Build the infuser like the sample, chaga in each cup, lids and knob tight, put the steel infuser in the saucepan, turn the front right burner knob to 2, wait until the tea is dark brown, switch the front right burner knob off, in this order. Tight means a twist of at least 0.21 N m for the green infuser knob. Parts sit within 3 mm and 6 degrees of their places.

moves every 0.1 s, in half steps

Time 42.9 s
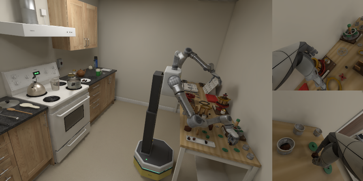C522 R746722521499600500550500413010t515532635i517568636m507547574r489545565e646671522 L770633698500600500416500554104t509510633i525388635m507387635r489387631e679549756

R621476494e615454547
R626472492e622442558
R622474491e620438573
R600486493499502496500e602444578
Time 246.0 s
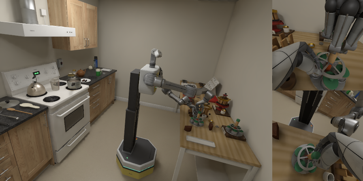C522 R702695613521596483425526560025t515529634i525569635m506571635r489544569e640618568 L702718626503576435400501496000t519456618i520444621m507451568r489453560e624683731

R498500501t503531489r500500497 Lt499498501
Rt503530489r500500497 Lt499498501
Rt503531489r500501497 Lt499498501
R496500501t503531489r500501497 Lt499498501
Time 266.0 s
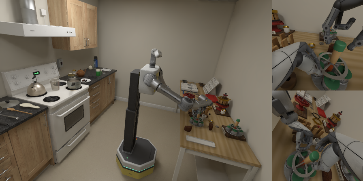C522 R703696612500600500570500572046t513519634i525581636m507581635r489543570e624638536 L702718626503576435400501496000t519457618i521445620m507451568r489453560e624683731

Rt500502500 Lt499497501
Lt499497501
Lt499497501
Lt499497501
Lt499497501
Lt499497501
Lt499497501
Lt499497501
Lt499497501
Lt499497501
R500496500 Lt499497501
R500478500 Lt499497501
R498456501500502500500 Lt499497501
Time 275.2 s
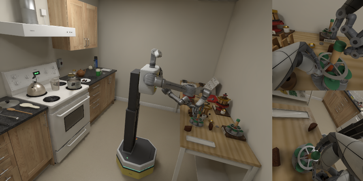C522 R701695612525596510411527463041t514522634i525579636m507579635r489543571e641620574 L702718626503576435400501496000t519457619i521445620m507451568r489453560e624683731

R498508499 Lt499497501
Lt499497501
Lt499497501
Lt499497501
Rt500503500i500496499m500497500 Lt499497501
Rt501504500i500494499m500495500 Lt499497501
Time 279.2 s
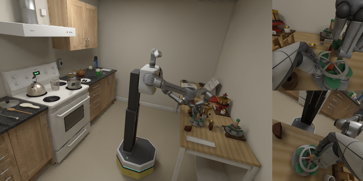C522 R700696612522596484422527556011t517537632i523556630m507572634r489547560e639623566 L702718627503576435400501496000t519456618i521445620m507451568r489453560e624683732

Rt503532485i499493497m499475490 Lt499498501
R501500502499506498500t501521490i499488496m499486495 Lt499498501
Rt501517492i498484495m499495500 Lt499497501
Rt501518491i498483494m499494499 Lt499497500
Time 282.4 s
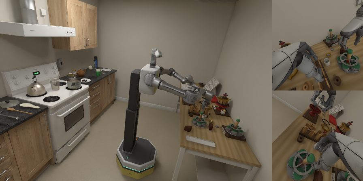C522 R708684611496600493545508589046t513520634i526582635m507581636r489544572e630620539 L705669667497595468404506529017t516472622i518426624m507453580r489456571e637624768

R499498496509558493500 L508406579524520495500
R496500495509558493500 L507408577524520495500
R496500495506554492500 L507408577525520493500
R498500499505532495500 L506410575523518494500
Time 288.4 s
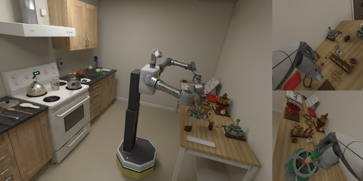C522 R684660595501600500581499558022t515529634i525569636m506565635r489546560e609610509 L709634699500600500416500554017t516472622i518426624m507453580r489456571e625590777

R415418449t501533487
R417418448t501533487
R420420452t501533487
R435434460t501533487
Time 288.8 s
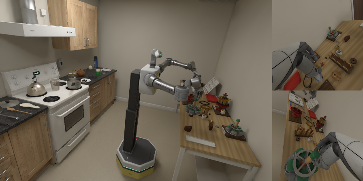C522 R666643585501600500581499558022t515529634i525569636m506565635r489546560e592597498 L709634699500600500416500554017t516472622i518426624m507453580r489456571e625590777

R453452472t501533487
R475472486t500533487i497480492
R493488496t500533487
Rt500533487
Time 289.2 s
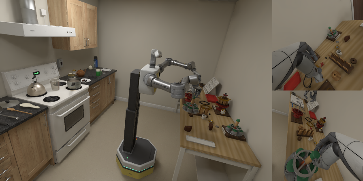C522 R660637581501600500581500558022t515529634i525569635m506565635r489546560e586592495 L709634699500600500416500554017t516472622i518426624m507453580r489456571e625590777

Rt500533487
Rt500533487
Rt500533487
Rt500533487 B500500502
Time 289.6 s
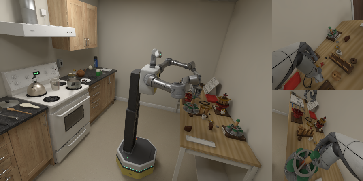C522 R660637581500600500581500558022t515529634i525569635m506565635r489546560e586592495 L709634699500600500416500554017t516472622i518426624m507453580r489456571e625590777

Rt500533487 B500501505
Rt499533487 B500501509
Rt499533487 B500502513
Rt499533488 B500502516
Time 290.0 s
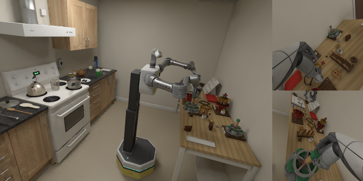C522 R662637584500600500580500560022t515529634i525569635m506565635r489546560e590592497 L708634704500600500415500552017t516472622i518426624m507453580r489456571e622590779

Rt499533488 B500502519
Rt499533487 B500503524
Rt499533487 B500504528
Rt499533488m500486494 B500504530
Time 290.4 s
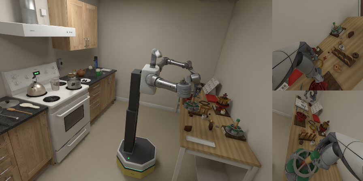C522 R666637594500600500575500566022t515529634i525569635m506565635r489546560e600592502 L703634717500600500411500546017t516472622i518426624m507453580r489456571e612590786

Rt499533488 B500504534
Rt499533487 B500505538
Rt498533487 B500505541
Rt498533487 B499506544
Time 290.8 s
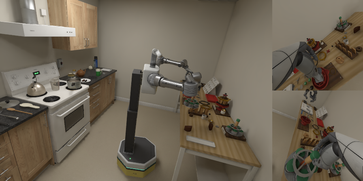C522 R671637608500600500568500573022t515529634i525569635m506565635r489546560e616592512 L696634734500600500407500537017t516472622i518426624m507453580r489456571e596590795

Rt498533487 B499506547
Rt498533487 B500506550
Rt498533487 B500507553
Rt498533487 B500508557
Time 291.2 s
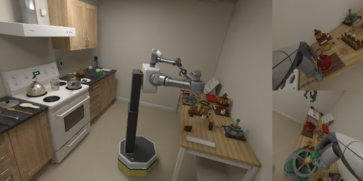C522 R676637634500600500555500583022t515529634i525569635m506565635r489546560e636592528 L679634762500600500402500521017t516472622i518426624m507453580r489456571e573590805

Rt498533487 B500508559
Rt498533487 B499508561
Rt498533487 B499508564
Rt498533487 B499508567
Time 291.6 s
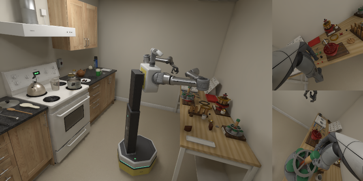C522 R676637659500600500541500591022t515529634i525569635m506565635r489546560e657592551 L659634786500600500400500505017t516472622i518426624m507453580r489456571e543590812

Rt497533487 B500509570
Rt497533487 B500509571
Rt497533487 B499509573
Rt497533487 B499510576
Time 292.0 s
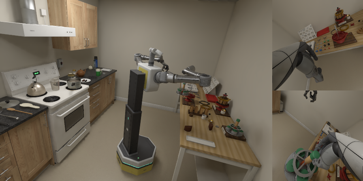C522 R670637696500600500518500598022t515529634i525569635m506565635r489546560e675592582 L622634815500600500402500481017t516472622i518426624m507453580r489456571e508590812

Rt497533487 B499510578
Rt497533487 B499510579
Rt497533487 B499510580
Rt497533487 B500511582
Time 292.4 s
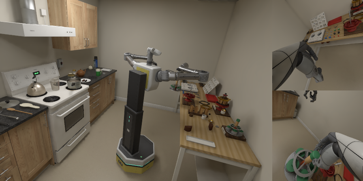C522 R654637730500600500494500600022t515529634i525569635m506565635r489546560e686592621 L579634834500600500409500458017t516472622i518426624m507453580r489456571e469590804

Rt497533487 B500511583
Rt497533487 B499511584
Rt496533487 B499511585
Rt496533487 B499511586
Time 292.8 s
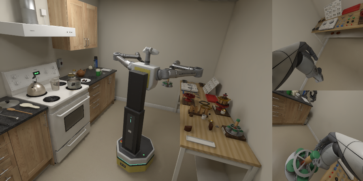C522 R633637757500600500472500596022t515529634i525569635m506565635r489546560e688592664 L537634842500600500421500439017t516472622i518426624m507453580r489456571e431590785

Rt496533487 B499511587
Rt496532487 B499511587
Rt496533487 B499511587
Rt496532487 B499511588
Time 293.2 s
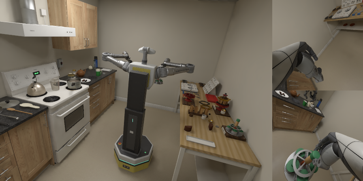C522 R596637785500600500445500583022t515529634i525569635m506565635r489546560e679592707 L479634838500600500443500418017t516472622i518426624m507453580r489456571e399590757

Rt496533487 B499511588
Rt496533488m500487494 B499511588
Rt496532488 B499511587
Rt496532488 B499511586
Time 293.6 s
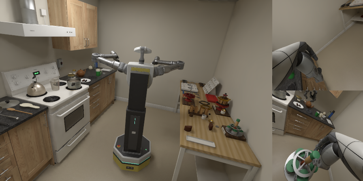C522 R557637800500600500424500566022t515529634i526569635m507565635r489546560e658592746 L431634820500600500466500406017t516472622i518426624m507453580r489456571e375590720

Rt495533488 B499511585
Rt495533488 B499511585
Rt495533488 B499511584
Rt495533488 B500511583
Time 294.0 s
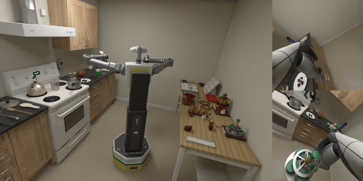C522 R517637803500600500410500544022t515529634i526568635m507565635r489546560e628592778 L390634790500600500492500400017t516472622i518426624m507453580r489456571e361590679

Rt495533488 B500510582
Rt495533488 B499510581
Rt495533488 B499510579
Rt495533488 B499510577
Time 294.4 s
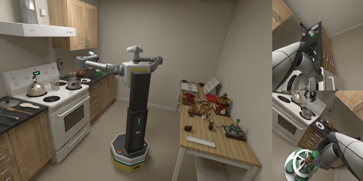C522 R480637798500600500402500520022t515529634i526568635m507565635r489546560e593592800 L359634753500600500517500401017t516472622i518426624m507453580r489456571e359590639

Rt495533488 B499510575
Rt495533488 B499510574
Rt495533488 B500509572
Rt495533488 B500508569
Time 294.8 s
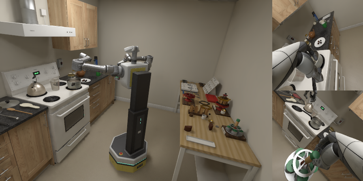C522 R447637784500600500400500498022t515529634i526568635m507565635r489546560e558592812 L340634714500600501538500408017t516472622i518426624m507453580r489456571e365590602

Rt495533488 B499508566
Rt495533488 B499509564
Rt495533488 B500508562
Rt495533488 B500508560
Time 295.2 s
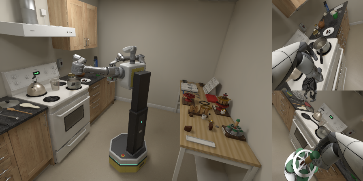C522 R422637767500600500402500478022t515529634i526568635m507565635r489546560e525592816 L331634677500600500556500417017t516472622i518426624m507453580r489456571e378590572

Rt494533488 B500507556
Rt494533488 B500507553
Rt494533488 B499506550
Rt494533488 B499506547
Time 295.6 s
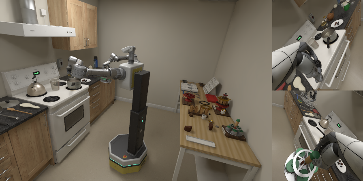C522 R406637751500600500407500464022t515529634i526568635m507565635r489546560e497592814 L329634649500600500567500426017t516472622i518426624m507453580r489456571e392590550

Rt494533488 B500506544
Rt494533488 B500505541
R503496501t494533488 B500505538
Rt494533488 B500504534
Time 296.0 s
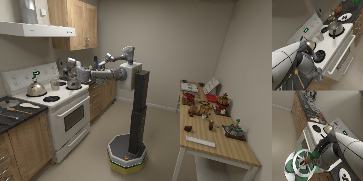C522 R393637733500600500413500451022t515529634i526568635m507565635r489546560e477592810 L331634620500600500577500437017t516472622i518426624m507453580r489456571e406590534

Rt494533488 B500504531
Rt494533488 B500503527
Rt494533488 B500503523
Rt494533488 B500503520
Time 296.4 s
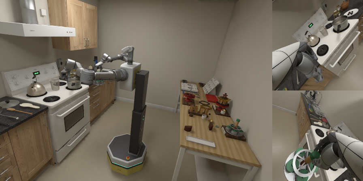C522 R386637722500600500417500444022t515529634i526568635m507565635r489546560e463592805 L334634605500600500582500443017t516472622i518426624m507453580r489456571e416590525

Rt494533488 B500502516
Rt494533488 B500502513
Rt494533488 B500501509
Rt494533488 B500501505
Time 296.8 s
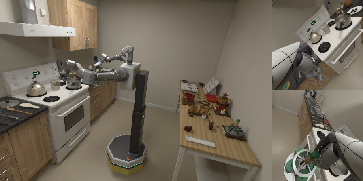C522 R383637716500600500420500440022t515529634i526568635m507565635r489546560e457592803 L336634597500600500585500447017t516472622i518426624m507453580r489456571e421590520

Rt493533488
Rt493533488
Rt493533488
Rt493533488
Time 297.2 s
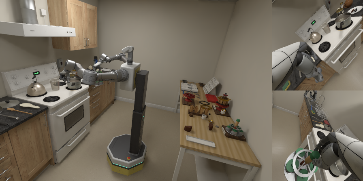C522 R383637716500600500420500440022t515529634i526568635m507565635r489546560e456592802 L336634596500600500585500447017t516472622i518426624m507453580r489456571e422590520

Rt493533488
Rt493533488
Rt493533488
Rt493533488
Rt493533488
Rt493533488
Rt493533488 B501500500
Rt493533488 B506500500
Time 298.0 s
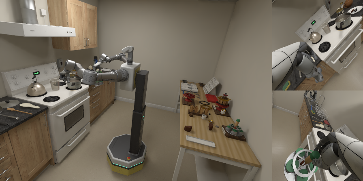C522 R383637716500600500420500440022t515529634i526568635m507565635r489546560e456592802 L336634596500600500585500447017t516472622i518426624m507453580r489456571e422590520

Rt493533488 B513499500
Rt493533488 B522498499
Rt493533488 B530497499
Rt493533488 B537497499
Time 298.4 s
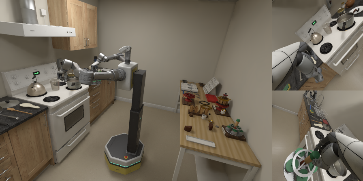C522 R373637719500600500420500440022t515529634i526568635m507565635r489546560e448592805 L326634600500600500585501447017t516472622i518426624m507453580r489456571e412590524

Rt492533488 B543497499
Rt492533488 B547496499
Rt492533488 B550496499
Rt492533488 B551496499
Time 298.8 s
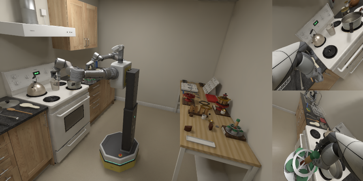C522 R353637727500600500419500441022t515529634i526568635m507565635r489546560e430592812 L306634608500600500585500447017t516472622i518426624m507453580r489456571e393590530

Rt492533488 B551496499
Rt492533488 B549495499
Rt492533488 B547496499
Rt492533488 B542497499
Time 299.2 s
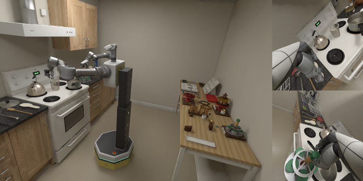C522 R333638735500600500419500441022t515529634i526568635m507565635r489546560e410592820 L285634616500600500584500446017t516472622i518426624m507453580r489456571e373590538

Rt492533488i498481493 B537497499
Rt492533488 B530497499
Rt492533488 B522498499
Rt492533487i496482493 B514499500
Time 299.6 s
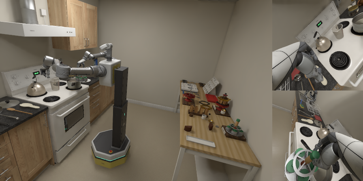C522 R322638739500600500419500441022t515529634i528568635m507565635r489546560e398592825 L274634621500600500584500446017t516472622i518426624m507453580r489456571e360589543

Rt492533487i495483493
Rt492532487
Rt492532488i495482493 B501500500
Rt492532488 B503500500
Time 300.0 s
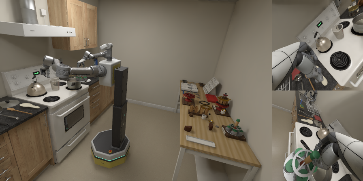C522 R322637739500600500419500441022t515529634i526568635m507565635r489546560e396592825 L274633620499600500584501446017t516472622i518426624m507453580r489456571e358589543

Rt492532488 B504500500
Rt492532488i497481493 B504499499
Rt492532488 B505499499
Rt492532488 B507500500
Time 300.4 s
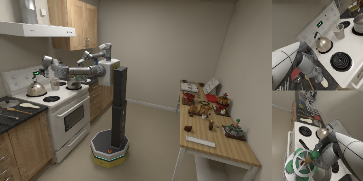C522 R319638740500600500419500441021t515529634i528568635m507565635r489546560e394592826 L271634622500600500584500446017t516472622i518426624m507453580r489456571e356590544

Rt492532488 B507500500
Rt492532488 B508499500
Rt492532488 B508499500
Rt492532488 B509499500
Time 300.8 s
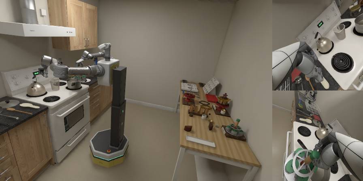C522 R316637741500600500419500441021t515529634i528568635m507565635r489546560e391592827 L268634623500600500584500446017t516472622i518426624m507453580r489456571e353590545

Rt492532488 B510499500
Rt492532488 B510499500
Rt492532488 B510499500
Rt492532488 B511499499
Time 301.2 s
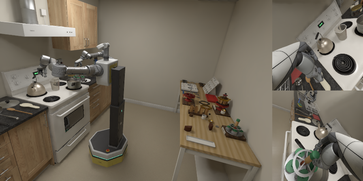C522 R312637743500600500419500441021t515529634i528568635m507565635r489546560e387592829 L264634624500600500584500446017t516472622i518426624m507453580r489456571e349590547

Rt492532488 B511500499
Rt493532488 B510500500
Rt493532488 B510499500
Rt493532488 B511499500
